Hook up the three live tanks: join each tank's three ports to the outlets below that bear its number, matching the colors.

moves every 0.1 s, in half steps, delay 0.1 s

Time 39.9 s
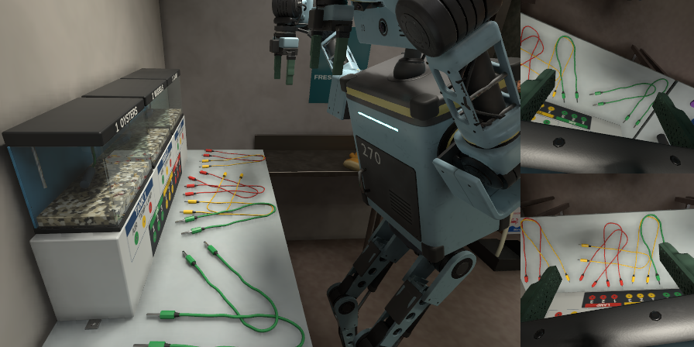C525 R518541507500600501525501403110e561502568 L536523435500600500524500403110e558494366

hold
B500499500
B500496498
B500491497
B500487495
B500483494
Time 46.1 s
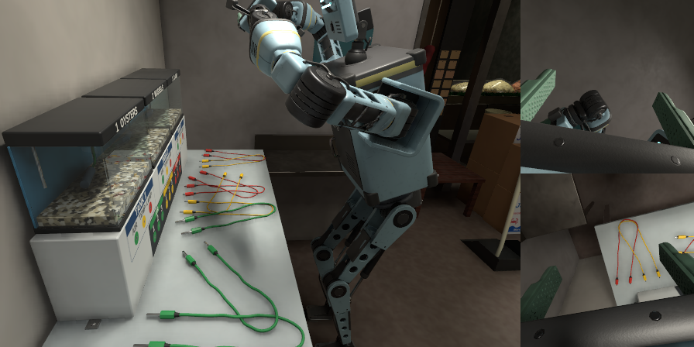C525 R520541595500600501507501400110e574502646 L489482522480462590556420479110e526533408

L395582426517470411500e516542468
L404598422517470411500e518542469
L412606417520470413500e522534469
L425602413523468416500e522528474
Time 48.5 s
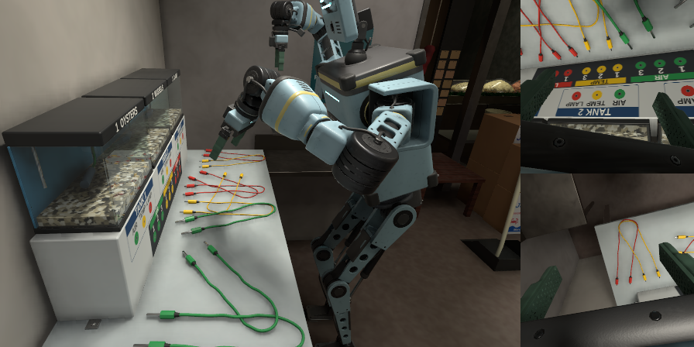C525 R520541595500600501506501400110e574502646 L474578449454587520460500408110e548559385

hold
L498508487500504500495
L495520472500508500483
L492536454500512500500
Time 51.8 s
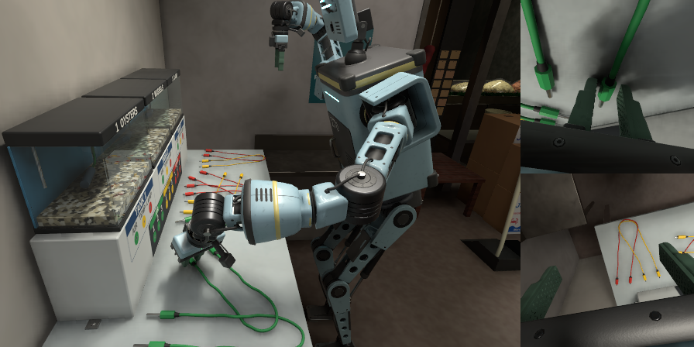C525 R520541595500600501507501400110e574502646 L455636404468587539423500436024e549578387

L500500500500500500476
hold
hold
hold
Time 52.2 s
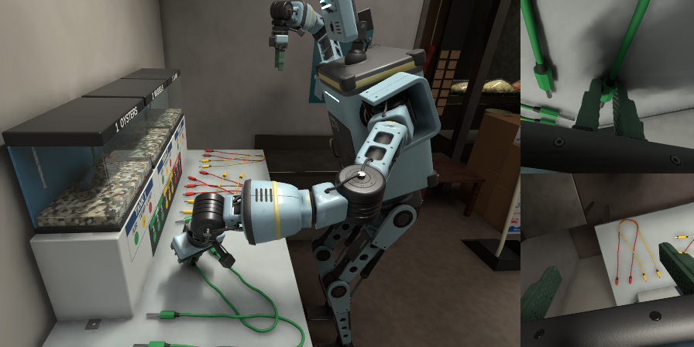C525 R520541595500600501507501400110e574502646 L455636404468587539423500436015e549578387

L501498498
L506484494
L509470489500498500500
L508462491500486500500
L503460499500474500500
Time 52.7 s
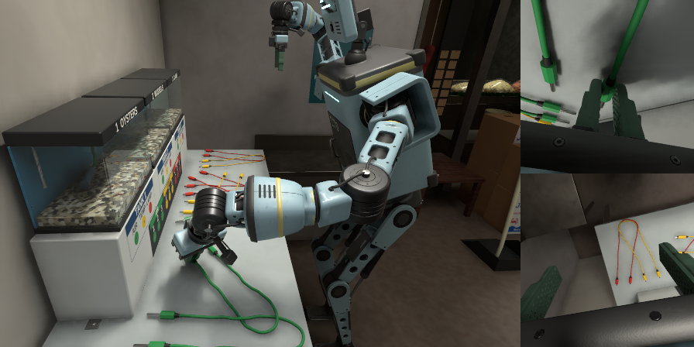C525 R520541595500600501507501400110e574502646 L456632402468587538424500435015e551577386

L494472510500468500500
L487488518500466500500
L485496522500464500500
L485496522499462502500
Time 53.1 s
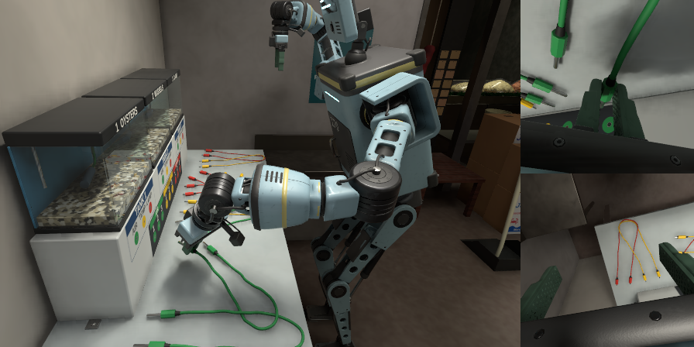C525 R520541595500600501506501400110e574502646 L455627405460587529442500418015e554574384

L486496520499462502500
L485496522500464500500
L487496523500464500500
L488496521500462500500e484494507
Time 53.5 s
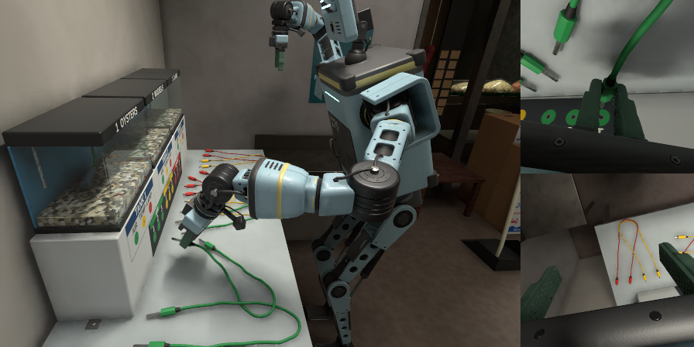C525 R520541595500600501506501400110e574502646 L452626410453587516467500406015e554574384

L486494520500462500500
L485494522500464500500
L487502518500466500500
L487504515500472500500
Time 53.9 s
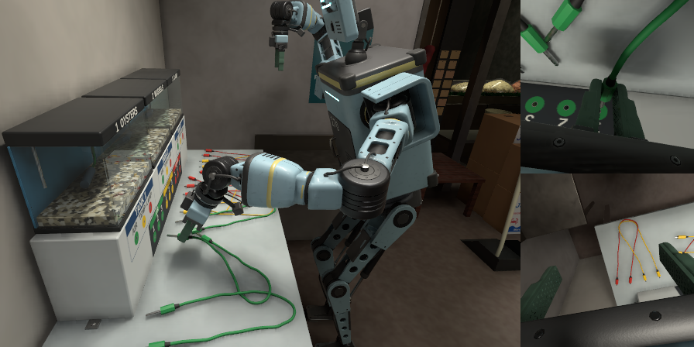C525 R520541595500600501507501400110e574502646 L449625414450587503494500400015e550574386

L485514510500480500500
L484520504500488500500
L490516501
hold
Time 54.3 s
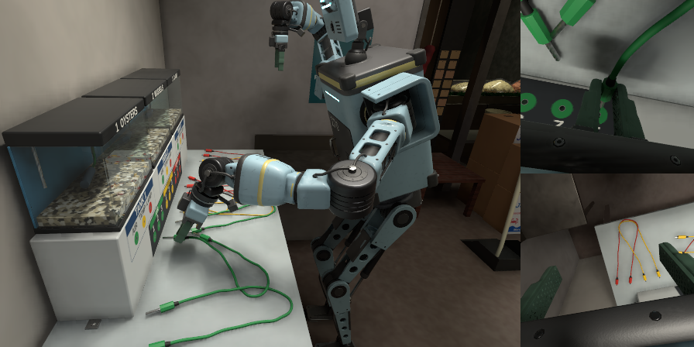C525 R520541595500600501507501400110e574502646 L446628416450587496507500400015e545576389

hold
hold
L493494500
L486490501501500498500
L483490502
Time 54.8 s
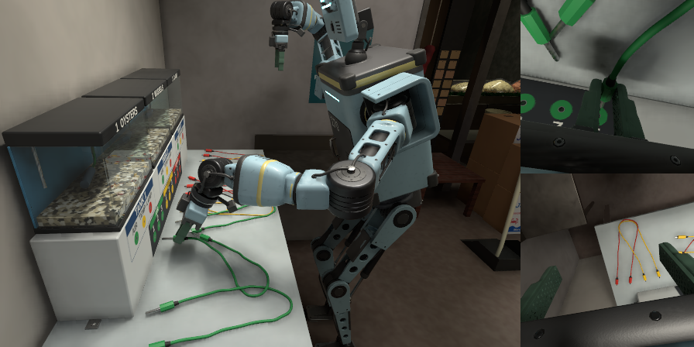C525 R520541595500600501507501400110e574502646 L445628416450587496507500400015e545576390

L482494499
L482498499
L484500500
L482500499
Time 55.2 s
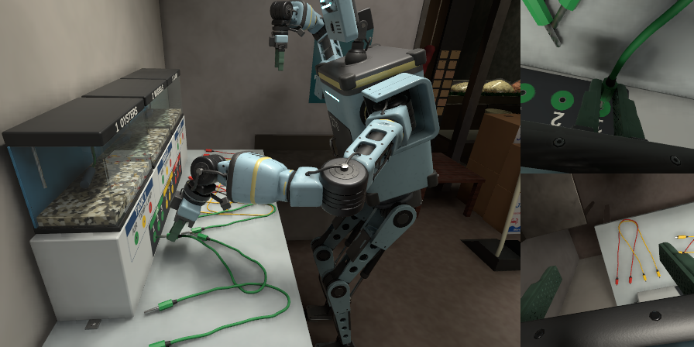C525 R520541595500600501507501400110e574502646 L441626416451587497507500400015e541576392

L480498498
L479498500
L476500498
L470500496
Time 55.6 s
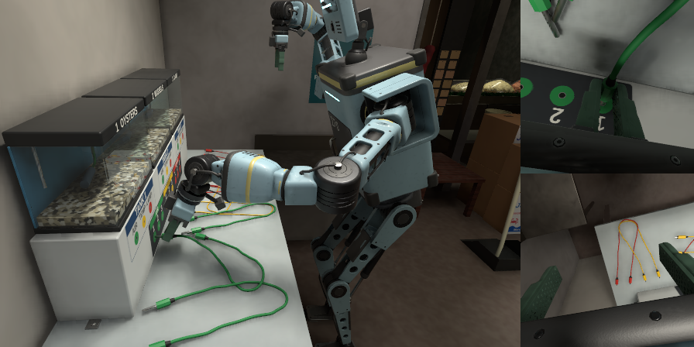C525 R521541595500600501507501400110e574502646 L438626416452588497507500400015e539577395

L467500497
L461500496
L455500495
L456500496
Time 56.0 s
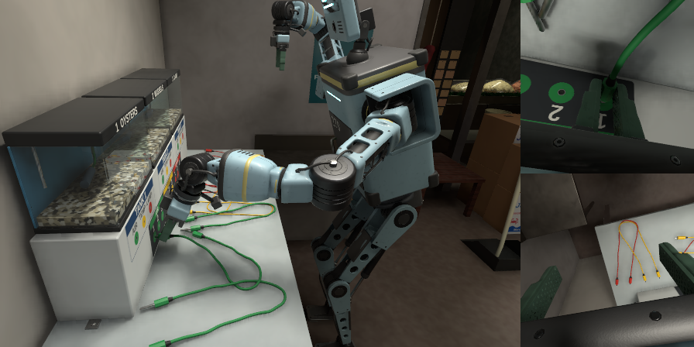C525 R522541595500600501507501400110e575502646 L436626416454589497507500400015e535577398

L465500496
L485500498
L500500500
L502498501
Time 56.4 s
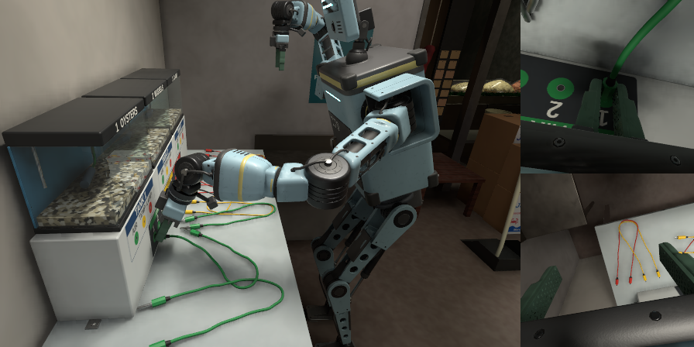C525 R521541595500600501506501400110e574502646 L434626415453588497507500400015e534577398

hold
hold
L500498500501500503512
hold
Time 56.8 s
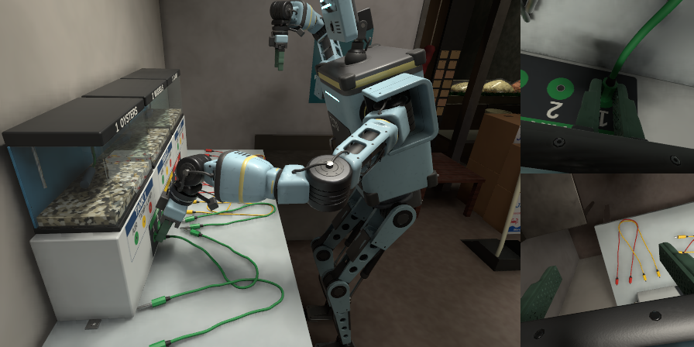C525 R520541595500600501506501400110e574502646 L434626415452588497507500400015e535577397

hold
L500502500500500500500
L500498500
L509486501
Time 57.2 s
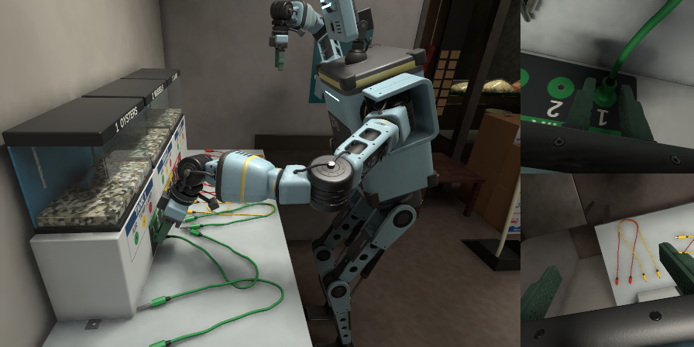C525 R520541595500600501506501400110e574502646 L434626415451587497507500400027e536577397

L519470495500498500500
L531460474500492500500e527476469
L542458448500486500500
L544474424500480500500
